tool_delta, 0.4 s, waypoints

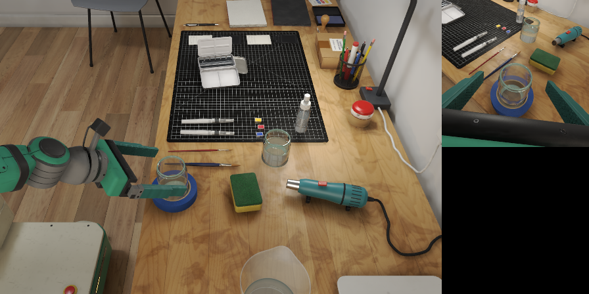R -124 673 568, 68 59 43, 54 -1 -84, 127. Camera 771, 0 72 69, 100 0 0

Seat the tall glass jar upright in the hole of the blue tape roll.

R523501445500492500500
